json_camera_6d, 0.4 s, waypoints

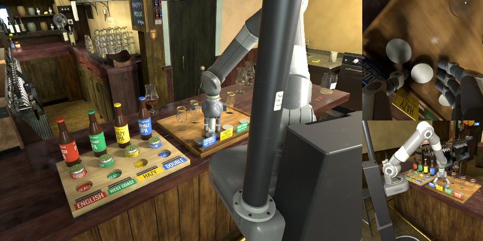R 151 59 1164, 4 88 47, 15 -47 87, 69, tips 0 -47 175, 30 44 178, 0 45 178, -30 45 178. Base. Camera 622, -4 -89 -46
{"arm": {"position": [0.151, 0.059, 1.164], "rotation": [-0.988, -0.033, 0.148, 0.146, -0.467, 0.872], "gripper": 0.069, "thumb": [0.000, -0.047, 0.175], "index": [0.030, 0.044, 0.178], "middle": [0.000, 0.045, 0.178], "ring": [-0.030, 0.045, 0.178]}, "base": [0.000, 0.000, 0.000]}

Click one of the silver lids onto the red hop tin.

{"arm": {"position": [0.151, 0.059, 1.164], "rotation": [-0.989, -0.033, 0.147, 0.146, -0.465, 0.873], "gripper": 0.057, "thumb": [0.000, -0.040, 0.176], "index": [0.030, 0.037, 0.178], "middle": [0.000, 0.038, 0.178], "ring": [-0.030, 0.037, 0.178]}, "base": [0.000, 0.000, 0.001]}
